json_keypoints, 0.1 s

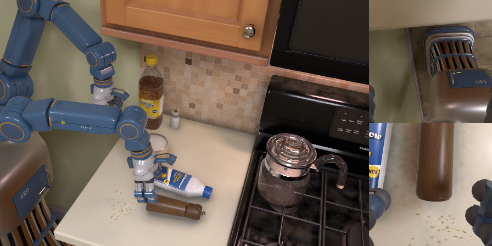R 682 -61 96, 25 3 -97, 12 -99 0, 75, tips 0 -50 116, 15 48 117, -15 48 117. L 419 158 127, 0 0 -100, 0 -100 0, 115, tips 0 72 116, 15 -71 117, -15 -71 117. Camera 978 -793 931, -22 76 -61, 94 32 6
{"right": {"points": [651.2, -64.9, 212.4, 676.0, -14.1, 96.4, 687.4, -108.3, 96.3], "thumb": [0.0, -49.6, 116.0], "index": [15.3, 47.9, 117.4], "middle": [-15.3, 47.9, 117.4]}, "left": {"points": [419.3, 158.4, 246.8, 419.2, 91.1, 126.8, 419.2, 225.7, 126.8], "thumb": [0.0, 72.0, 115.6], "index": [15.2, -70.7, 117.3], "middle": [-15.2, -70.7, 117.3]}}

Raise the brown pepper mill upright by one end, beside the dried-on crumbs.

{"right": {"points": [652.2, -68.3, 195.9, 677.3, -23.2, 79.9, 687.9, -105.3, 79.9], "thumb": [0.0, -38.6, 115.0], "index": [15.3, 39.9, 116.4], "middle": [-15.3, 39.9, 116.4]}, "left": {"points": [419.3, 158.3, 246.5, 419.2, 91.0, 126.5, 419.2, 225.6, 126.5]}}
